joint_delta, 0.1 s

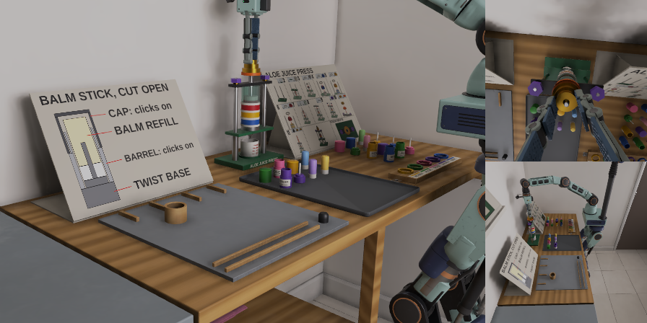R joints -11 54 19 39 -15 88 3, 659 206 323, 0 1 -100, 35 -94 -1, 33. Torso joints 383. Base. Camera -432 1429 441, 65 -71 -26, -74 -68 1

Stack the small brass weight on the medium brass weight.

R500500500500500500500515
